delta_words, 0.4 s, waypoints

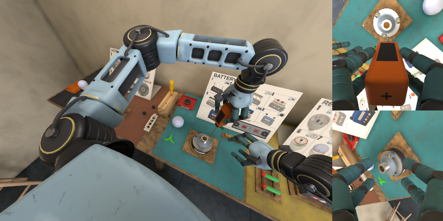R 287 442 177, -21 77 61, 25 64 -73, 44, tips 19 -30 131, 19 31 131, -19 30 131, -19 -30 131. L 230 344 263, 0 100 1, -29 -1 96, 34, tips 19 25 130, 19 -26 131, -19 -26 131, -19 25 130. Base. Head 41 50. Camera 616, 0 77 64, 100 0 0

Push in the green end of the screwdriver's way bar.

R right 0 tipaway 0 close 1t500500500i500500500m500500500r500500500 L right 11 down 16 near 12 ccw 1 close 15t500472488i500544475m501544475r500457475 B500500500 E499500
